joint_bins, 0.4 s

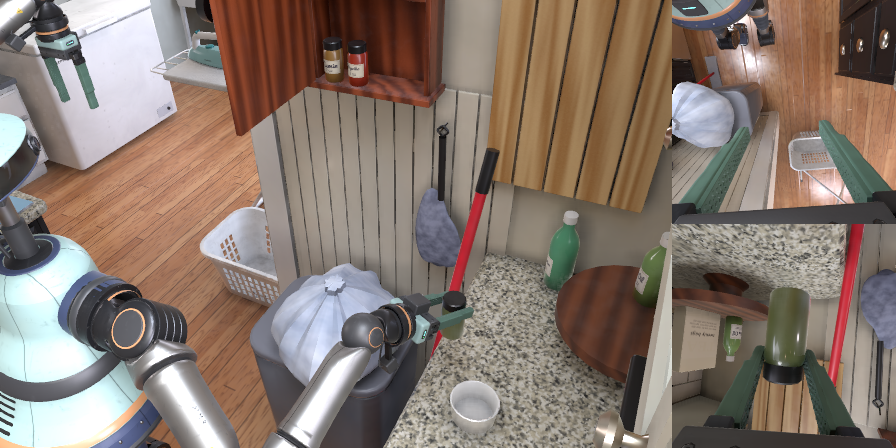R joints 127 123 -113 116 -130 41 -153, 406 -621 1105, 86 -38 -35, 40 92 0, 43. L joints 163 20 -141 60 -28 115 -158, 382 232 1376, 0 0 -100, 0 100 0, 80. Torso joints 374. Camera -316 -841 1876, 67 43 -61, 49 -87 -7

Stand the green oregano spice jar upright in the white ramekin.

99 157 138 125 105 108 147 106 128 128 128 129 128 128 128 255 129
